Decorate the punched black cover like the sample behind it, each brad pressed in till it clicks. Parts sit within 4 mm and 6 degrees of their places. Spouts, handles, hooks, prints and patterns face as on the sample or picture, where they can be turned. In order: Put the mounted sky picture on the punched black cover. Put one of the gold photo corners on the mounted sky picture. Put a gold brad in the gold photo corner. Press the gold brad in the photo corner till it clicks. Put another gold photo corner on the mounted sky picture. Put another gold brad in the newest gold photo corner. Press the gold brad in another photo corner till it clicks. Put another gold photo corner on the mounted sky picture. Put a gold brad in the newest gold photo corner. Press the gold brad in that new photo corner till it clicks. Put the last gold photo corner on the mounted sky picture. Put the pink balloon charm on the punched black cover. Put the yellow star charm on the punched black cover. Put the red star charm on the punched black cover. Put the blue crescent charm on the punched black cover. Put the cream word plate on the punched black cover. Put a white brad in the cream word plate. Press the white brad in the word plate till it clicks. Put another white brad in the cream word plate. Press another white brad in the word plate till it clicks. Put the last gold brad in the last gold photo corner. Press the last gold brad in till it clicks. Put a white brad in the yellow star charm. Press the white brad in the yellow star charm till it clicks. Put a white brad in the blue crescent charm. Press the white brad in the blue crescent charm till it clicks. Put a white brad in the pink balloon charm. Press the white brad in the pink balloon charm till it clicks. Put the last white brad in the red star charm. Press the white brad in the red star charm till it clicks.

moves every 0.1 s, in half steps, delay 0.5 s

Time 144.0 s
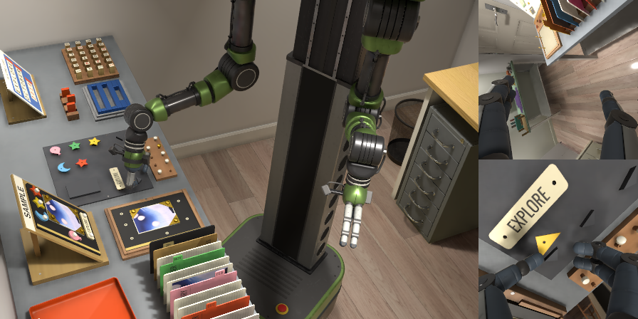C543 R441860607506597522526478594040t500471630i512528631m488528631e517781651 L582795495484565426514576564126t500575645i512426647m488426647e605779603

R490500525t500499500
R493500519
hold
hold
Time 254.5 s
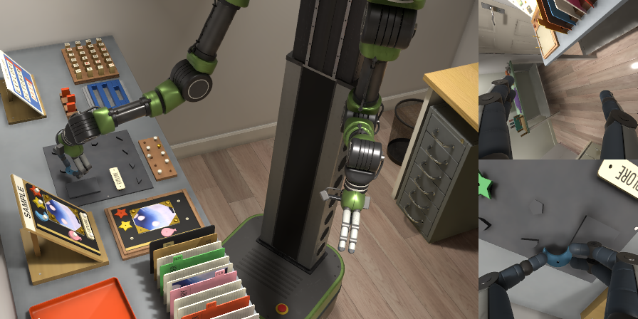C543 R393851601497600503583504444029t500477629i512523630m488523630e483780632 L582800495484565426514576564126t500575645i512426647m488426647e605784603

R602498387500410496500
R601498386501416497500
R600500388501422497500
R592506396501434497500
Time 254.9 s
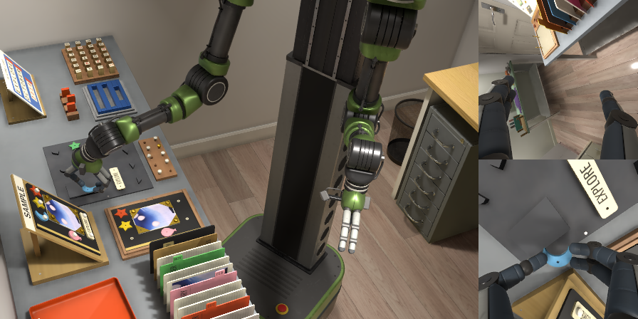C543 R409851583498600503599503489029t500477629i512523630m488523630e494783633 L582800495484565426514576564126t500575645i512426647m488426647e605784603

R583512409501448497500
R562518431499466498500
R544520453
R526514475
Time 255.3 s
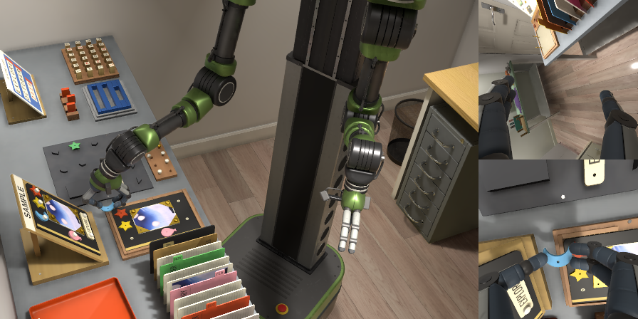C543 R425851564498600504592501539029t500477629i512523630m488523630e499784634 L582800495484565426514576564126t500575645i512426647m488426647e605784603

R513508490
hold
hold
hold
